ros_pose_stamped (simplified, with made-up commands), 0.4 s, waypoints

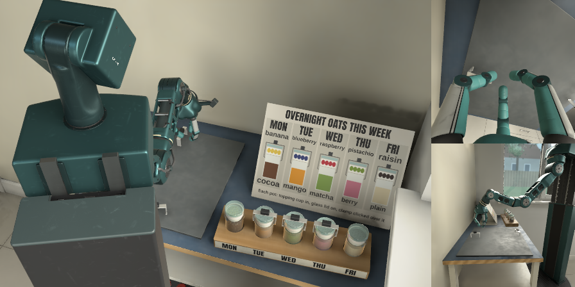R 617 -160 893, -2 -1 -100, -86 50 1, 27, tips 0 -22 152, 19 11 153, -18 11 152. Base. Camera -588 -162 2012, 71 -5 -70, -9 -100 -2
pose: {position: {x: 0.6174, y: -0.1596, z: 0.8933}, orientation: {x: 0.498, y: -0.867, z: -0.002, w: 0.010}}
gripper: {position: 0.0269}
thumb: {thumb_x: 0.0000, thumb_y: -0.0221, thumb_z: 0.1522}
index: {index_x: 0.0190, index_y: 0.0110, index_z: 0.1526}
middle: {middle_x: -0.0184, middle_y: 0.0106, middle_z: 0.1525}
base: {forward: 0.0000, left: 0.0000, turn_left: 0.000}

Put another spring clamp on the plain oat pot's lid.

pose: {position: {x: 0.6793, y: -0.1401, z: 0.8802}, orientation: {x: 0.550, y: -0.835, z: -0.001, w: 0.002}}
gripper: {position: 0.0280}
thumb: {thumb_x: 0.0000, thumb_y: -0.0226, thumb_z: 0.1524}
index: {index_x: 0.0197, index_y: 0.0112, index_z: 0.1529}
middle: {middle_x: -0.0190, middle_y: 0.0112, middle_z: 0.1528}
base: {forward: 0.0001, left: 0.0001, turn_left: 0.000}
